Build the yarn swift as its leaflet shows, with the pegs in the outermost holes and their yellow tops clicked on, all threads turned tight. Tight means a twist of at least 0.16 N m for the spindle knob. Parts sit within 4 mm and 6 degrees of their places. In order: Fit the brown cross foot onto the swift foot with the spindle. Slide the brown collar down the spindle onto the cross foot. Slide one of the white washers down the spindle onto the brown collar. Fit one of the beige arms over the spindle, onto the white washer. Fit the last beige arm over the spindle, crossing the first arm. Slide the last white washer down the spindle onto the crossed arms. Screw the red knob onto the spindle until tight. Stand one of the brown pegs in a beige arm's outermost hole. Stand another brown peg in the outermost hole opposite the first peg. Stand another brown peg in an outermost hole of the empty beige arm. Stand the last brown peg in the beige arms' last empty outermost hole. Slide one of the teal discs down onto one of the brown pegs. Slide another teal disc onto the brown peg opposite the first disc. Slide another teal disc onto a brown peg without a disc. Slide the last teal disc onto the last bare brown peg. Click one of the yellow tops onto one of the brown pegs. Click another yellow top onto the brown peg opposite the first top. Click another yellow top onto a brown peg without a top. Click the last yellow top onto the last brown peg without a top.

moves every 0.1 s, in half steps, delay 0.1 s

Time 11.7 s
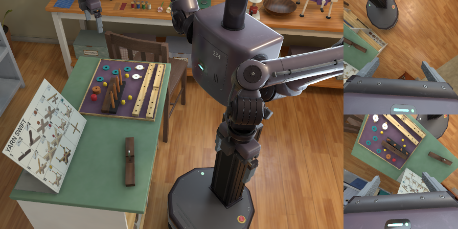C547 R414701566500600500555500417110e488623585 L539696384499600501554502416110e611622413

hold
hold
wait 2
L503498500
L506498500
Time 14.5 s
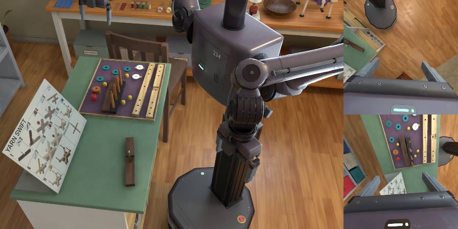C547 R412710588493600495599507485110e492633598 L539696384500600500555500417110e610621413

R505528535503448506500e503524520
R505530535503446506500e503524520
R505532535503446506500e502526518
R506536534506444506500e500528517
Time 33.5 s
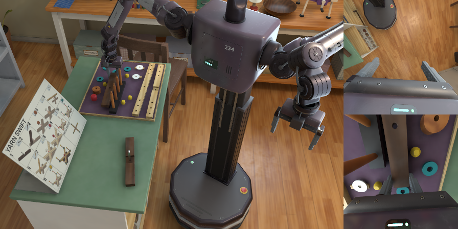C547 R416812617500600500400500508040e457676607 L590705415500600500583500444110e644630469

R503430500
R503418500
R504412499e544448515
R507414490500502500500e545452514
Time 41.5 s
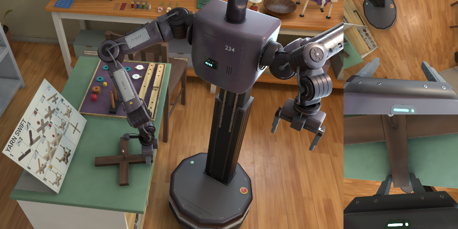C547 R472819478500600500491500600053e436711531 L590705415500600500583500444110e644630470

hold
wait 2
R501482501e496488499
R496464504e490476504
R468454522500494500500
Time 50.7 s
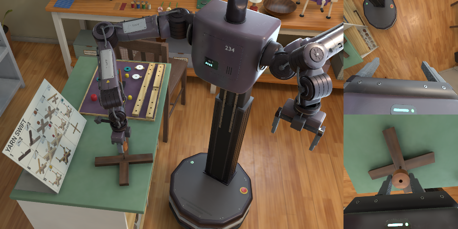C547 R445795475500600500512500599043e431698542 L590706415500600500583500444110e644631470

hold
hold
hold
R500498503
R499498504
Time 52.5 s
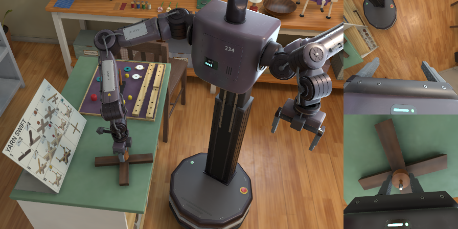C547 R444812476500600500512500599043e432703538 L590705415500600500583500444110e644631470

R501506501
hold
hold
hold
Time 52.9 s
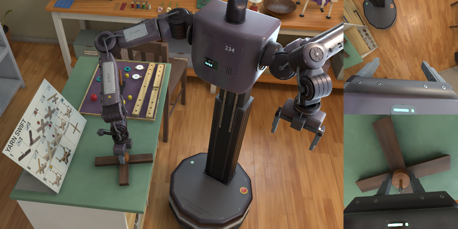C547 R445814476500600500511500599054e433705537 L590705415500600500583500444110e644631470

hold
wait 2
R501480501
R501456504
R500426511
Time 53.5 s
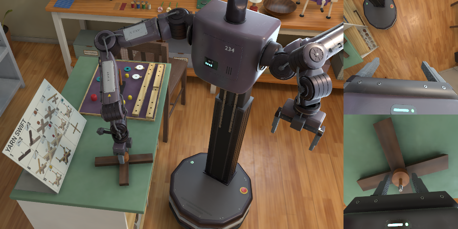C547 R445809476500600500511500599057e432703539 L590706415500600500583500444110e644631470

R500412525
R502432558
R501466591500500500500
R500490606
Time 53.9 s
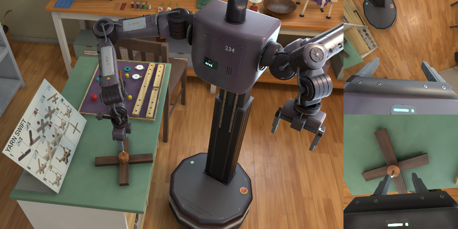C547 R445795488500600500512500599057e430696554 L590706415500600500583501444110e644631470

R501502610
R501508610
R503508609
R501508607
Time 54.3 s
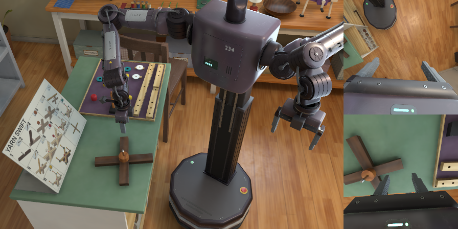C547 R445796512500600500511500599057e435693577 L590705415500600500583500444110e644631470

R501508607
R503508609
R503508609
R501508607e565470583
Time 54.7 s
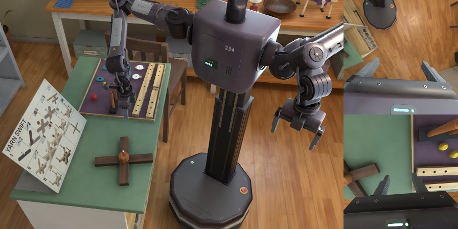C547 R445799536500600500511500599057e446687597 L590705415500600500583500444110e644631470

R501508607
R503508606
R503508609
R501508607e570466546
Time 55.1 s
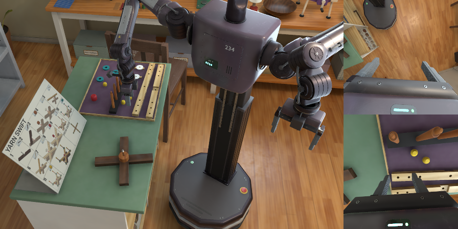C547 R446800557500600500511500599057e458681609 L590705415500600500583500444110e644630469

R501508607
R503508609
R503506609
R501508607e541476515
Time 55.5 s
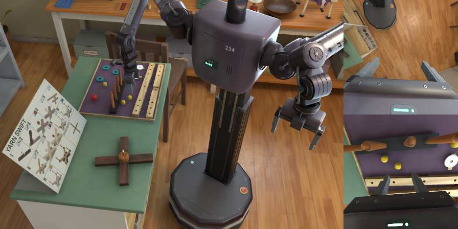C547 R446803584500600500511500599057e474671617 L590705415500600500583500444110e644631469

R501508607e537484514
R503508603
R503508600
R501508588
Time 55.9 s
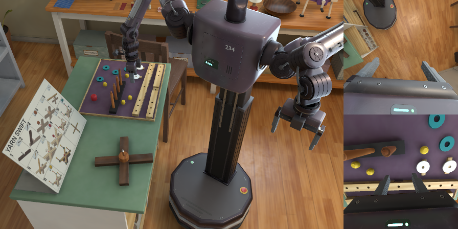C547 R447805607500600500511500599057e480668619 L590705415500600500583500444110e644630469

R501508571e511504506
R502512549e506512506
R502516533
R502510516
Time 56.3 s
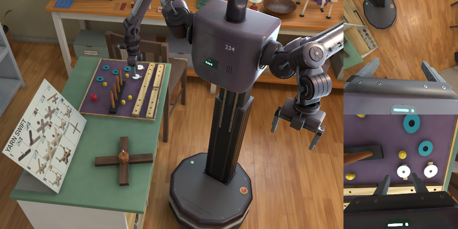C547 R447808619500600500511500599057e480670619 L590705415500600500583500444110e644630469

hold
hold
hold
hold
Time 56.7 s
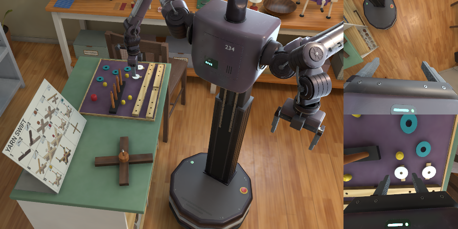C547 R447808620500600500511500599057e480671619 L590705415500600500583500444110e644630469

hold
R503500500
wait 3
R503508500
R503520503
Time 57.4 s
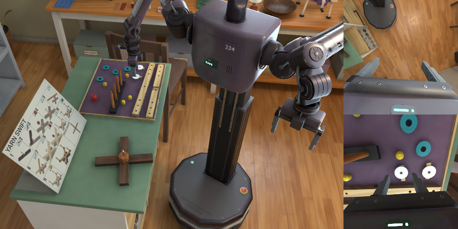C547 R447809620500600500511500599057e480671619 L590705415500600500583500444110e644630469

R503524503
R501524501
R501524501
R503524500
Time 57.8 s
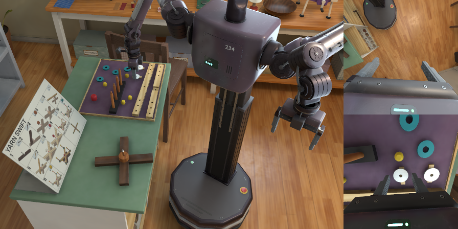C547 R447814620500600500511500599057e478674619 L590705415500600500583500444110e644630469

R501514499
hold
hold
R503498500499500501496
hold
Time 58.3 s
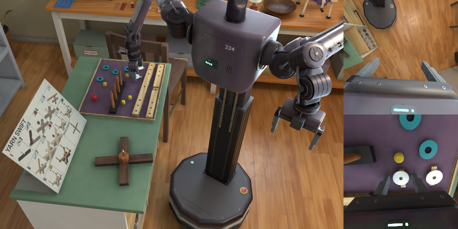C547 R447817620500600500511500599057e476677619 L590705415500600500583500444110e644630469

hold
hold
hold
R501498501500500500496
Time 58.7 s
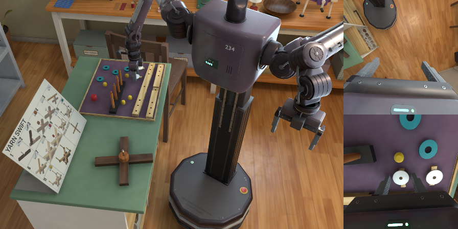C547 R447817620500600499511501599053e476677619 L590705415500600500583500444110e644630469

hold
R501498501500500500496
hold
R503500500501500501496
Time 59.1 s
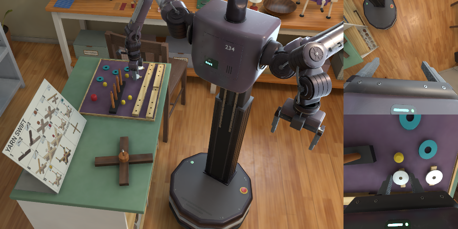C547 R447817620500600499511501599045e476677619 L590705415500600500583500444110e644630469

hold
R503500500500500500496
hold
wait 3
R503492500
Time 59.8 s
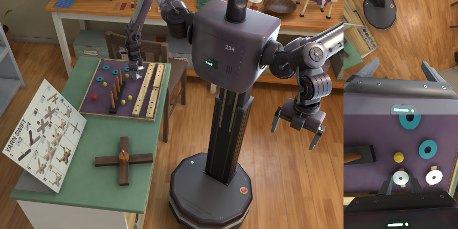C547 R447817620499600500511500599041e476677619 L590705415500600500583500444110e644630469

R503482494
R502466466500504500500
R501454434500508500500e518472501
R502464412500510500500e508488500
